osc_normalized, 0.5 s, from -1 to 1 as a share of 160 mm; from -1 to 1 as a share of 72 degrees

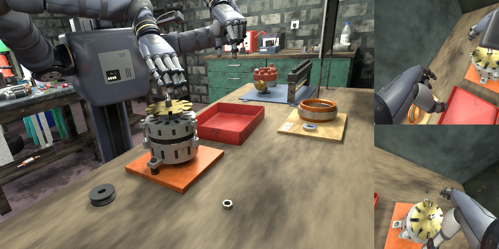R 513 -32 215, 3 -1 -100, 98 -21 4, 96, tips 15 -27 114, 21 121 115, 4 122 116, -12 122 112, -28 117 92. L 511 180 274, 0 0 -100, -97 25 0, 45, tips 15 -6 125, 15 -87 125, 6 -44 74, -10 -40 66, -21 -39 60. Camera 1002 -344 345, -75 55 -37, 62 78 -9

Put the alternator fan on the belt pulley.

[0.004, 0.001, -0.278, 0.000, 0.000, 0.000, -1.00, 0.000, 0.000, 0.000, 0.000, 0.000, 0.000, 0.000, 0.000, 0.000, 0.000, 0.000, 0.000, 0.000, 0.000, 0.000, 0.000, 0.000, 0.000, 0.000, 0.000, 0.000, 0.07, 0.000, 0.000, 0.000, 0.000, 0.000, 0.000, 0.000, 0.000, 0.000, 0.000, 0.000, 0.000, 0.000, 0.000, 0.000]
